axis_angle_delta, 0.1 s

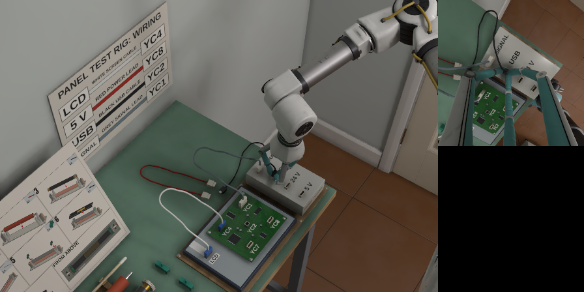R 464 -237 71, 11 -13 -99, -99 10 -13, 11, tips 0 -22 202, 4 -6 196, -3 -6 195. Base. Camera 142 731 1437, 29 -56 -78, -89 -46 0

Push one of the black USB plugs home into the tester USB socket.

position: 0.1 0.0 0.0; rotation: 0.16 0.97 0.19 0.7; gripper: 0.1; thumb: 0.0 2.7 -0.8; index: -0.9 1.3 -0.2; middle: 0.7 1.4 0.2
base: 0.0 0.0 0.0
